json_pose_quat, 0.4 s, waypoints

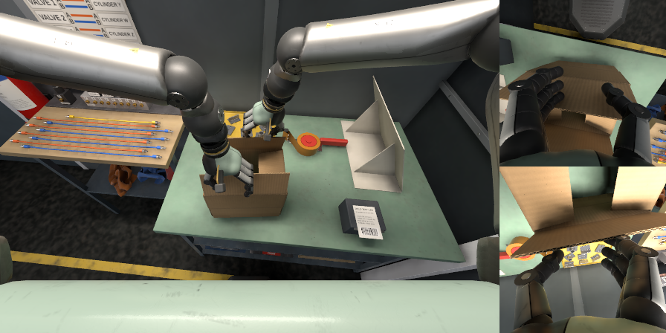R 598 -35 272, 25 17 -95, -1 98 18, 59, tips 0 -39 145, 23 38 146, 0 38 147, -23 38 147. L 392 47 268, -10 -17 -98, -2 98 -17, 60, tips 0 40 145, 23 -37 147, 0 -38 147, -23 -38 147. Base. Head 0 55. Camera 127 0 749, 57 0 -82, 0 -100 0
{"right": {"position": [0.598, -0.035, 0.272], "rotation": [0.126, 0.005, 0.988, 0.089], "gripper": 0.059, "thumb": [0.000, -0.039, 0.145], "index": [0.023, 0.038, 0.146], "middle": [0.000, 0.038, 0.147], "ring": [-0.023, 0.038, 0.147]}, "left": {"position": [0.392, 0.047, 0.268], "rotation": [0.052, 0.003, -0.995, 0.087], "gripper": 0.060, "thumb": [0.000, 0.040, 0.145], "index": [0.023, -0.037, 0.147], "middle": [0.000, -0.038, 0.147], "ring": [-0.023, -0.038, 0.147]}, "base": [0.000, 0.000, 0.000], "head": [0.000, 0.961]}

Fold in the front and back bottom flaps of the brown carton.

{"right": {"position": [0.562, -0.035, 0.243], "rotation": [0.122, 0.002, 0.989, 0.089], "middle": [0.000, 0.037, 0.147], "ring": [-0.023, 0.037, 0.147]}, "left": {"position": [0.430, 0.048, 0.240], "rotation": [0.050, 0.006, -0.995, 0.086], "gripper": 0.059, "thumb": [0.000, 0.040, 0.146], "index": [0.023, -0.038, 0.147], "middle": [0.000, -0.037, 0.146], "ring": [-0.023, -0.037, 0.147]}}
